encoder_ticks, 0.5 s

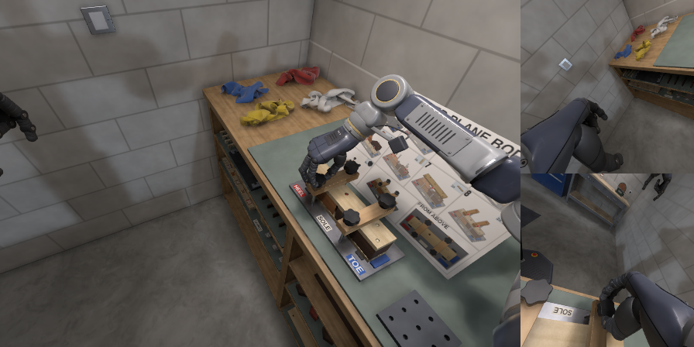R joints 39 83 -79 67 114 -85 -71, 525 -150 142, -1 1 -100, -14 99 1, 23, tips 6 28 123, 26 62 124, 9 70 125, -10 43 56, -22 42 51. L joints 89 97 -49 103 95 -92 18, 401 382 342, 0 0 -100, -100 0 0, 44, tips 15 -6 124, 15 -87 125, 6 -44 74, -10 -40 66, -21 -39 59. Torso joints 588. Base. Head 0 46. Camera 111 0 591, 70 0 -72, 0 -100 0
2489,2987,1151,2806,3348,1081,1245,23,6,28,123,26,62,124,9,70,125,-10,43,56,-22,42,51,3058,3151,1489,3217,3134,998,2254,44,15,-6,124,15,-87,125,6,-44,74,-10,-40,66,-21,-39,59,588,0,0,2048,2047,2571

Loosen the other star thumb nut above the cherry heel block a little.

2400,3006,1149,2675,3370,956,1042,10,18,67,104,21,45,117,6,46,115,-10,44,56,-21,41,51,3059,3147,1486,3219,3132,1000,2253,44,15,-6,124,15,-87,126,6,-44,74,-10,-40,65,-21,-39,59,590,0,0,2049,2047,2571
